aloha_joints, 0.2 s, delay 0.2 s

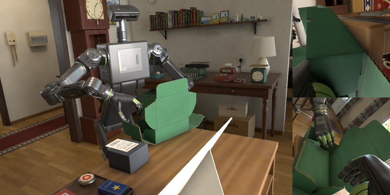R joints 33 58 -30 103 104 -64 -58, 453 -218 138, 17 25 -95, 19 94 28, 52, tips 15 13 124, 21 80 125, 4 80 125, -12 81 122, -27 83 109. L joints 19 38 -54 117 7 -37 -32, 462 65 33, 83 6 -56, -8 100 -1, 0, tips 14 -39 124, 21 -51 126, 4 -51 123, -13 -51 122, -28 -48 109. Torso joints 421. Base. Camera 1386 -717 490, -82 52 -25, 55 83 -7
[0.337, 0.665, -0.941, 2.042, 0.115, -0.643, -0.563, 0.00, 0.014, -0.039, 0.124, 0.021, -0.051, 0.126, 0.004, -0.051, 0.123, -0.013, -0.051, 0.122, -0.028, -0.048, 0.109, 0.568, 1.010, -0.518, 1.798, 1.811, -1.123, -1.009, 0.54, 0.015, 0.013, 0.124, 0.021, 0.080, 0.125, 0.004, 0.080, 0.125, -0.012, 0.081, 0.122, -0.027, 0.083, 0.109, 0.421, 0.000, 0.000, 0.000]

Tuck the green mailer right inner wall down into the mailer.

[0.318, 0.661, -0.939, 2.024, 0.094, -0.629, -0.559, 0.00, 0.020, -0.075, 0.105, 0.018, -0.028, 0.115, 0.004, -0.045, 0.120, -0.012, -0.046, 0.120, -0.027, -0.047, 0.109, 0.574, 0.889, -0.424, 1.331, 2.100, -1.416, -1.568, 0.55, 0.015, 0.013, 0.125, 0.021, 0.081, 0.125, 0.004, 0.080, 0.125, -0.012, 0.081, 0.122, -0.027, 0.083, 0.109, 0.421, 0.000, 0.000, 0.000]
